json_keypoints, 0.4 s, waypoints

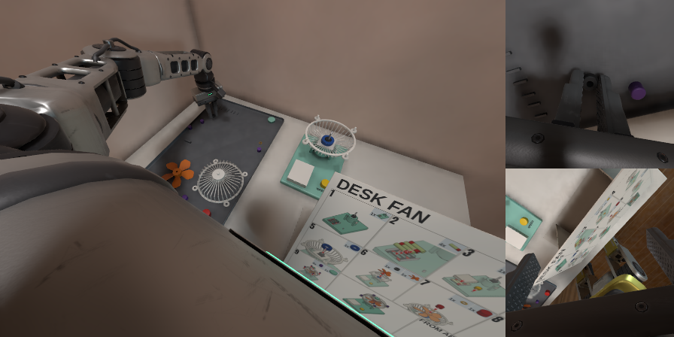R 325 -270 456, 0 0 -100, -58 -82 0, 110. L 508 495 29, 0 0 -100, -91 42 1, 15. Base. Head 32 57. Camera 99 37 510, 46 29 -84, 53 -85 0
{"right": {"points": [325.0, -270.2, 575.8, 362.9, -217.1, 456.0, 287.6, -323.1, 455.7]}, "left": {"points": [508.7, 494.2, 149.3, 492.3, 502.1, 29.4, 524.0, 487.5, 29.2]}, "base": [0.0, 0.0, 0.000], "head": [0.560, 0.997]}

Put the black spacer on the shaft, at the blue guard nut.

{"right": {"points": [325.0, -270.5, 575.9, 362.8, -217.4, 456.0, 287.6, -323.4, 455.7]}, "left": {"points": [521.4, 356.5, 203.0, 512.0, 361.7, 83.0, 530.3, 353.1, 82.9]}}
